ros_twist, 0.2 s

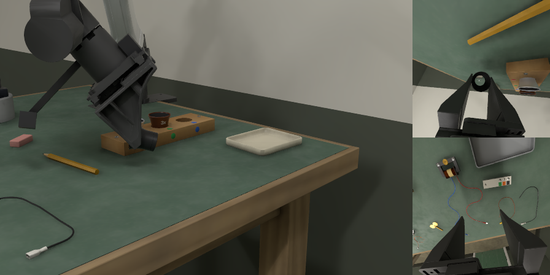R 400 -296 127, 3 1 -100, 2 100 1, 75. L 414 67 43, 36 52 -77, -83 56 -2, 36. Camera 998 -303 248, -72 63 -29, 66 75 0

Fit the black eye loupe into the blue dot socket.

right_twist: {linear: {x: 0.000, y: 0.000, z: 0.000}, angular: {x: 0.00, y: 0.00, z: 0.00}}
right_gripper: {position: 0.075}
left_twist: {linear: {x: -0.062, y: 0.127, z: 0.083}, angular: {x: -0.56, y: 0.35, z: 0.05}}
left_gripper: {position: 0.026}
